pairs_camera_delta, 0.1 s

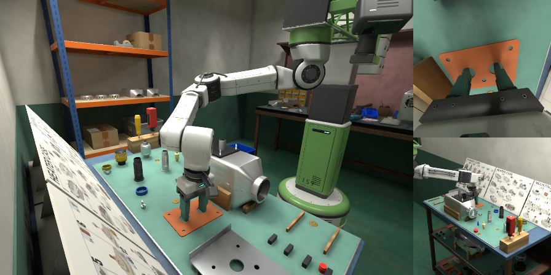R -38 218 582, -8 92 38, -78 17 -60, 52. Base. Camera 407, 2 -95 -30

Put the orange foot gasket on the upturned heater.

position x=+0 y=+1 z=+0 rotation rx=-4.3 ry=+0.9 rz=-3.1 | base forward=+0 left=+0 turn_left=+0.0
